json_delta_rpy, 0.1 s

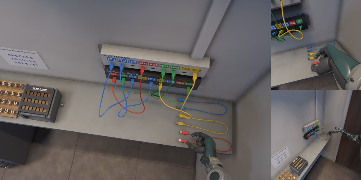R 566 -453 968, 33 65 -69, 90 -44 1, 14, tips 15 26 124, 16 67 125, 6 43 75, -10 41 66, -21 39 60. Base. Camera 307 -248 2076, 38 6 -93, 15 -99 0

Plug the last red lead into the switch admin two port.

{"arm": {"position": {"x": 2.4, "y": -4.7, "z": -17.3}, "rotation": {"roll": -0.5, "pitch": -0.1, "yaw": 3.8}, "grip": 0.15}}
